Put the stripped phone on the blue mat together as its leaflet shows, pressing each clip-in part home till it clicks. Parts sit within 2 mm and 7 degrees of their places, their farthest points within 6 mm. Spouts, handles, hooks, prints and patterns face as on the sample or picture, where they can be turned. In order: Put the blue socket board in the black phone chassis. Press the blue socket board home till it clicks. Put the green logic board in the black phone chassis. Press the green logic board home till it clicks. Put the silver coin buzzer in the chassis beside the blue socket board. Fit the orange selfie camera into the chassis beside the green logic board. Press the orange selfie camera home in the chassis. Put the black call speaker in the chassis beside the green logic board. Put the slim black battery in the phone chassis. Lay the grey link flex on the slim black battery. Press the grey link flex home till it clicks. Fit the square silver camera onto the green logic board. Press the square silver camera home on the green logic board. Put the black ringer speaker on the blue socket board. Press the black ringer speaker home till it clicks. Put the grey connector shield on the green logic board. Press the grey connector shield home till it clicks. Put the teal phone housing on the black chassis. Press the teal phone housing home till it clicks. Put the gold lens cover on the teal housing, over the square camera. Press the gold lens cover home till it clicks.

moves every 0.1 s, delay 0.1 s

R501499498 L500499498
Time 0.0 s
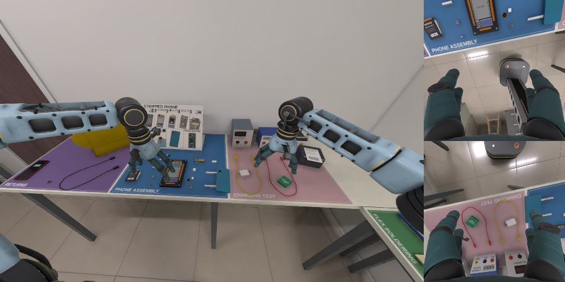C538 R559600347500600500403500525112t519434631i519566631m481566631r481434631e594555280 L447597338500600500597500475111t519566631i519434631m481434631r481566631e391530287

hold
hold
hold
R500500499 L501500499
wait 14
B502500501
B509501504
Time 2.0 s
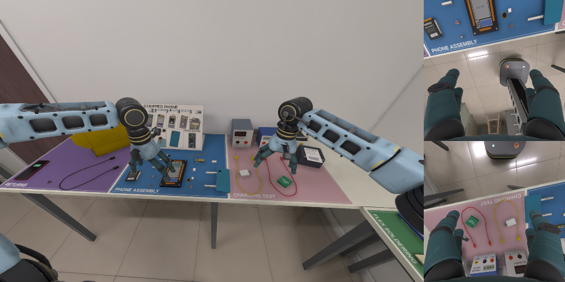C538 R558600348500600500403500525112t519434631i519566631m481566631r481434631e594555280 L447597338500600500597500475111t519566631i519434631m481434631r481566631e391530287

B518501507
B527502511
B535503514
B542504517
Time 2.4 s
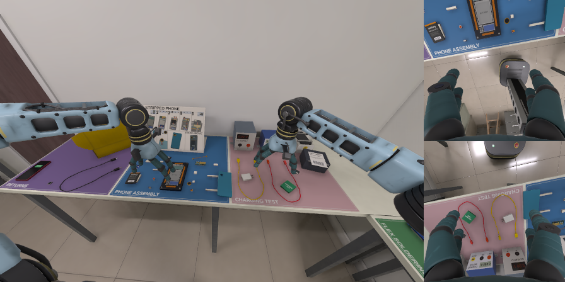C538 R559600348500600500403500525112t519434631i519566631m481566631r481434631e594556282 L447598339500600500597500475111t519566631i519434631m481434631r481566631e392530288

B548504519
B551504521
B553505522
B554505522
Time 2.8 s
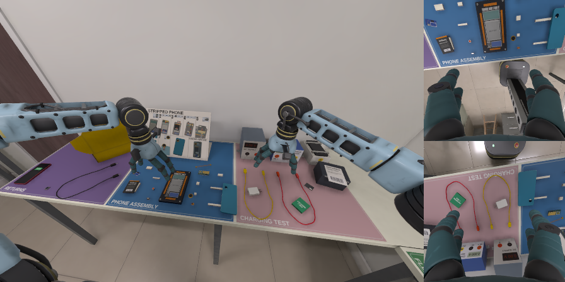C538 R558600348500600500403500525112t519434631i519566631m481566631r481434631e594555280 L447598338500600500597500475111t519566631i519434631m481434631r481566631e391530287

B554505522
B551505521
L500499498 B547504519
B541503517
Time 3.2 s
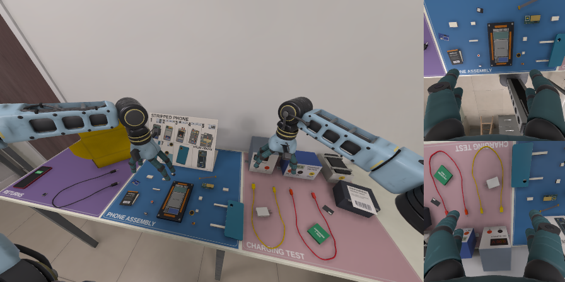C538 R558600347500600500403500525112t519434631i519566631m481566631r481434631e594555279 L447598338500600499597500475111t519566631i519434631m481434631r481566631e391530286

B535503514
B527502511
B518501507
B508501504
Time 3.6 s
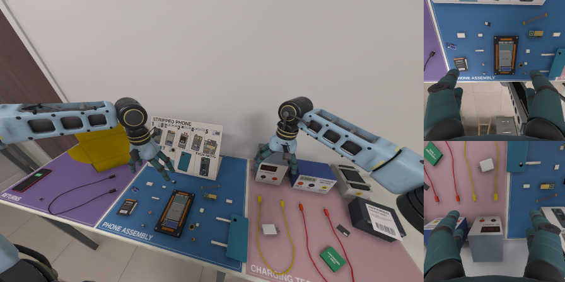C538 R558600347500600500403500525112t519434631i519566631m481566631r481434631e594555279 L447598337500600499597500475111t519566631i519434631m481434631r481566631e391530285

hold
hold
hold
hold
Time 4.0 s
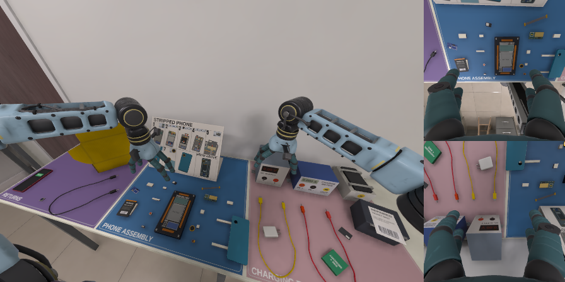C538 R558599348500600500403500525112t519434631i519566631m481566631r481434631e594555281 L447597338500600500597500475111t519566631i519434631m481434631r481566631e391530287

hold
hold
hold
hold
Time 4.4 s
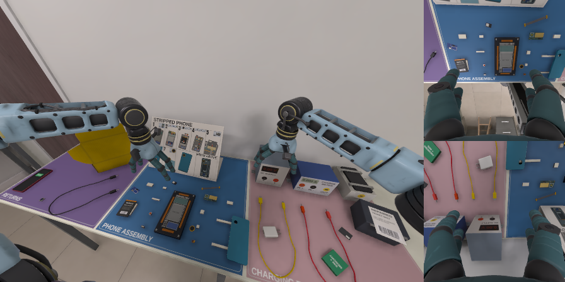C538 R558600347500600500403500525112t519434631i519566631m481566631r481434631e594555280 L447598338500600500597500475111t519566631i519434631m481434631r481566631e391530286

L500499498
L497499500
L490499505501502500500e498500497
L479498509502504500500e494501492
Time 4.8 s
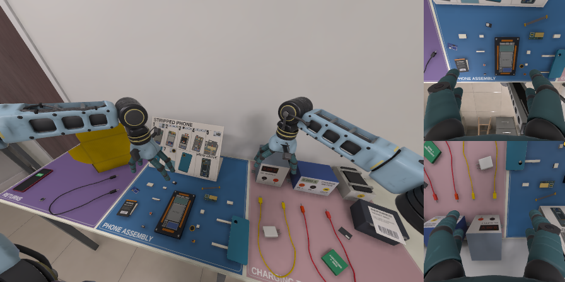C538 R558600348500600500403500525112t519434631i519566631m481566631r481434631e594555280 L446597339500600500597500475111t519566631i519434631m481434631r481566631e391531286

L467497513504507500500e490503487
L455497516505509500500e487505482
L445499517505512499500e484510479
L436503517505516499500e482514476
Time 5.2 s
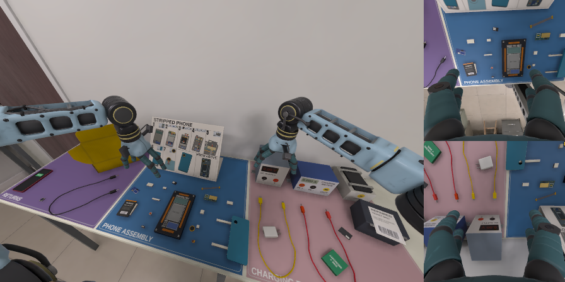C538 R558600348500600500403500525112t519434631i519566631m481566631r481434631e594555280 L434597344501600504594500467111t519566631i519434631m481434631r481566631e387533281

L431510515505520499500e481520475
L430518512504524499500e482525477
L433527508504528499500e484531481
L441535505503533499500e486537485
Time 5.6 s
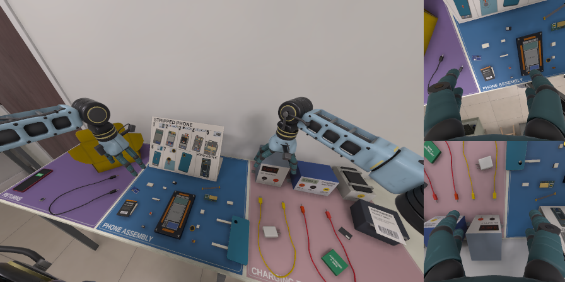C538 R559600348500600500403500525112t519434631i519566631m481566631r481434631e594555280 L413601349506600508584500446111t519566631i519434631m481434631r481566631e381540274

L451543503502538499500e490539493
L464549503502543499500e493543501
L477553504501547500500e498543509
L489552507501551501500e503542515
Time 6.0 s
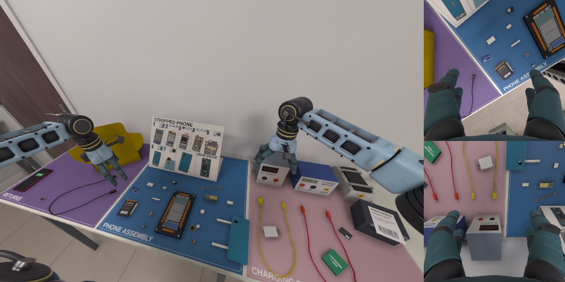C538 R559600348500600500403500525112t519434631i519566631m481566631r481434631e594555280 L400615350511599507555499416111t519566631i519434631m481434631r481566631e378552272

L497548510501552503500e506538521
L502541513502552504500e509533524
L505534514502550506500
L506526515502547507500e513519526
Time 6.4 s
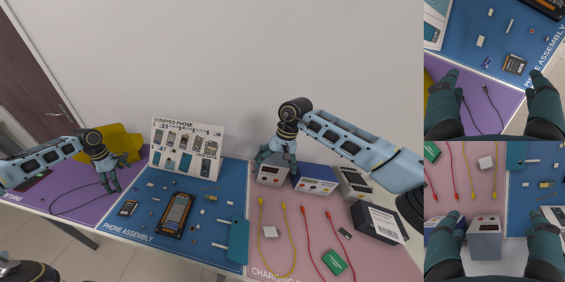C538 R559600348500600500403500525112t519434631i519566631m481566631r481434631e594555280 L399629354511599502503501400111t519566631i519434631m481434631r481566631e381562278

L505518515501543508500e513508526
L503511515501537508500e512498524
L502506513501530507500e510495519
L500502510501522506500e508496515
